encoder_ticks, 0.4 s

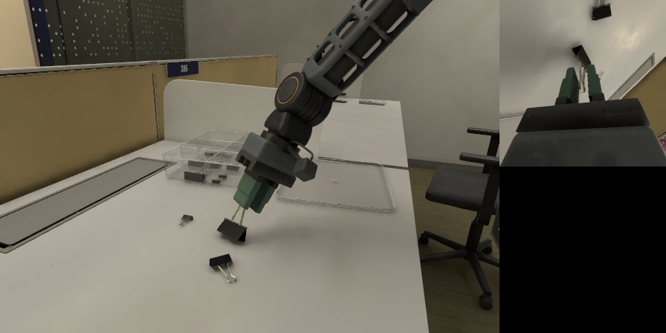R joints -2 36 105 51 25 -5, 580 82 67, 36 34 -87, 51 71 49, 18. Torso joints 421. Camera 388 571 312, 35 -88 -33, -93 -37 1
2023,2455,3241,2629,2331,1992,18,421

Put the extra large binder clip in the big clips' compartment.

1968,2483,3148,2212,2389,2578,72,421
